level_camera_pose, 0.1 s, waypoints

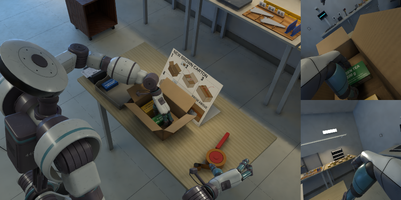R 308 1123 616, 24 55 80, 95 -29 -8, 119, tips 21 -14 152, 30 130 154, 6 130 155. L 46 1453 1112, 1 100 0, -64 1 77, 68, tips 21 -14 153, 30 -102 155, 6 -102 154. Base. Camera 1483, -1 75 66, 100 1 0
R577781404524555580595471492119t500500500i500500500m500500500 L511863528501600500436501577068t500500500i500500500m500500500 B500500500

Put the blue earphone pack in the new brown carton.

R577781404524556580595471492119 L512858528501600500437501577068
